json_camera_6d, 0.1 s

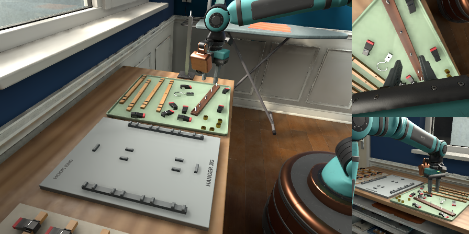R 134 -152 911, -4 84 55, 81 35 -47, 39. Base. Camera 467, 4 -84 -55
{"arm": {"position": [0.134, -0.152, 0.911], "rotation": [0.582, -0.423, 0.694, 0.812, 0.347, -0.469], "gripper": 0.039}, "base": [0.000, 0.000, 0.000]}

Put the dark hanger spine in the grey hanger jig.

{"arm": {"position": [0.132, -0.125, 0.930], "rotation": [0.471, -0.465, 0.749, 0.881, 0.287, -0.375], "gripper": 0.039}, "base": [0.000, 0.000, 0.000]}
